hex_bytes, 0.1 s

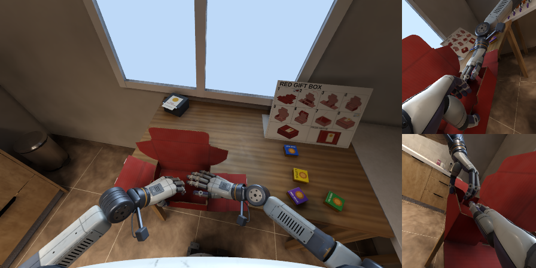R 19 695 249, -46 89 5, -79 -43 44, 29, tips 55 104 74, 27 143 97, 4 153 101, -18 145 97, -43 122 86. L -99 630 219, 20 97 15, -79 24 -57, 51, tips 15 -14 124, 21 -80 125, 4 -80 126, -12 -80 121, -27 -82 109. Base. Head 0 50. Camera 708, 0 76 64, 100 0 0

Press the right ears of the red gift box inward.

7EB7FA80C7FD7B87CFB0D80C7FA7FF80080080080080080080080080080D80B7F980080080080080080082E800800800800800800800800800800800800800800800800800800800800
